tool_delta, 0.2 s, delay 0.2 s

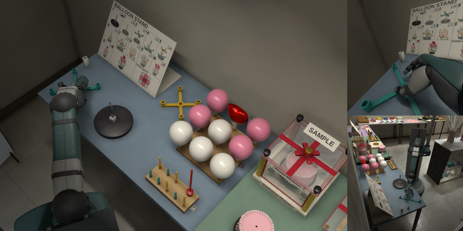R -466 1536 1271, -61 67 43, 58 0 81, 28, tips 15 18 124, 15 77 126, 7 44 74. Base. Camera 1597, 1 82 58, 100 -1 0

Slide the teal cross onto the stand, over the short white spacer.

R483502515500500500501t500500500i500500500m500500499 B500500500
